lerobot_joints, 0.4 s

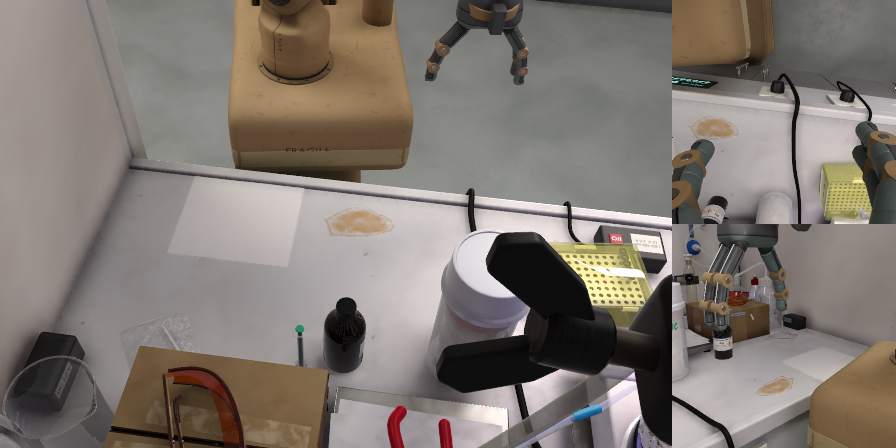R joints -54 13 94 -25 87 -61, 231 238 1103, 0 0 -100, 1 100 0, 100, tips 0 -58 123, 10 57 124, -10 57 124. Torso joints 505. Camera 928 4 1638, -64 5 -77, 5 100 2
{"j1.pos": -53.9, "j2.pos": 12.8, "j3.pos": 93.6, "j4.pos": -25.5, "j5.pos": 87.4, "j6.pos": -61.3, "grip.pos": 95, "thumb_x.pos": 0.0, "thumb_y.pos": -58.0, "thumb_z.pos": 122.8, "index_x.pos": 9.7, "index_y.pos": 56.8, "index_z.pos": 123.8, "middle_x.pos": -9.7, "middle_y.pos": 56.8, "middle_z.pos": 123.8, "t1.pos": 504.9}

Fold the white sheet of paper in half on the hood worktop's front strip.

{"j1.pos": -38.6, "j2.pos": 3.2, "j3.pos": 113.2, "j4.pos": -20.6, "j5.pos": 74.7, "j6.pos": -69.4, "grip.pos": 80, "thumb_x.pos": 0.0, "thumb_y.pos": -54.5, "thumb_z.pos": 122.6, "index_x.pos": 9.7, "index_y.pos": 49.9, "index_z.pos": 123.6, "middle_x.pos": -9.7, "middle_y.pos": 49.9, "middle_z.pos": 123.6, "t1.pos": 504.8}
